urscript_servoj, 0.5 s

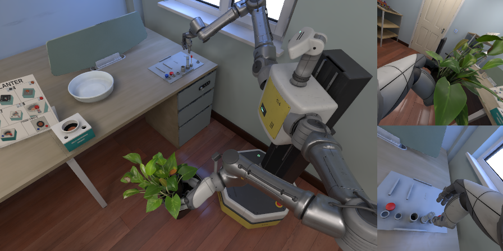R joints 21 126 -48 117 70 -56 102, 428 -710 915, 0 0 -100, 31 -95 0, 42, tips 14 22 134, 25 80 135, 7 79 135, -11 43 72. L joints 100 94 -98 133 -152 61 -10, 619 334 982, 78 -45 -43, -50 -87 0, 71, tips 12 -8 134, 25 -100 137, 8 -92 135, -11 -47 60. Torso joints 556. Base. Camera 610 656 1681, -10 -65 -75, -99 13 1
servoj([0.3724, 2.1945, -0.8331, 2.0477, 1.2267, -0.9800, 1.7783]) # right
rq_move(153) # right
set_thumb([0.014, 0.022, 0.134]) # right
set_index([0.025, 0.080, 0.135]) # right
set_middle([0.007, 0.079, 0.135]) # right
set_ring([-0.011, 0.043, 0.072]) # right
servoj([1.7513, 1.6429, -1.7150, 2.3153, -2.6478, 1.0707, -0.1804]) # left
rq_move(79) # left
set_thumb([0.012, -0.008, 0.134]) # left
set_index([0.025, -0.100, 0.137]) # left
set_middle([0.008, -0.092, 0.135]) # left
set_ring([-0.011, -0.047, 0.060]) # left
set_torso([0.556])
set_base([0.000, 0.000, 0.0000])

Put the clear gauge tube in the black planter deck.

servoj([0.3721, 2.2127, -0.8591, 2.0483, 1.2296, -0.9542, 1.7804]) # right
rq_move(117) # left
set_thumb([0.006, -0.024, 0.133]) # left
set_middle([0.008, -0.078, 0.133]) # left
set_base([0.000, 0.000, -0.0003])
